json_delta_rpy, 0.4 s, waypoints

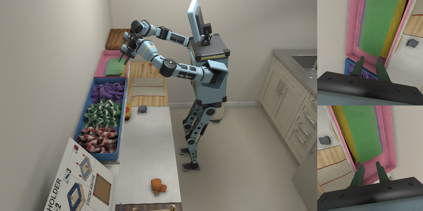R 642 -122 536, 51 1 -86, 86 -2 51, 34. L 644 108 536, 53 0 -85, -85 1 -53, 34. Base. Camera 467 1660 1348, -5 -78 -62, -100 5 2

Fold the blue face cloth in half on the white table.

{"right": {"position": {"x": -95.8, "y": -15.6, "z": -18.0}, "rotation": {"roll": 1.8, "pitch": -2.7, "yaw": -0.1}}, "left": {"position": {"x": -94.5, "y": 52.0, "z": -19.6}, "rotation": {"roll": -0.3, "pitch": -3.5, "yaw": 0.1}}, "base": {"forward": -0.1, "left": 0.0, "turn_left": 0.0}}
